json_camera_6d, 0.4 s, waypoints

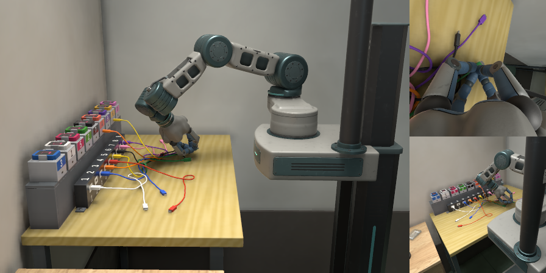R -48 37 1518, 48 55 68, 85 -9 -52, 4, tips 0 -14 155, 5 0 155, 0 9 157, -10 0 154. Base. Camera 479, 0 -96 -27
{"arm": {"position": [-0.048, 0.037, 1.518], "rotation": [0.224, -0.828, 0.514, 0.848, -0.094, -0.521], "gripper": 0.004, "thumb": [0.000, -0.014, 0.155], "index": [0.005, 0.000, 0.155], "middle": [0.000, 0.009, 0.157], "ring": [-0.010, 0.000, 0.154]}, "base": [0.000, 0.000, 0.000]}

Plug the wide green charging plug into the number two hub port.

{"arm": {"position": [-0.042, 0.010, 1.516], "rotation": [0.223, -0.827, 0.516, 0.848, -0.096, -0.521], "gripper": 0.000, "thumb": [0.000, 0.004, 0.144], "index": [-0.021, 0.000, 0.135], "middle": [0.000, -0.022, 0.134], "ring": [0.012, 0.000, 0.138]}, "base": [0.000, 0.000, 0.000]}
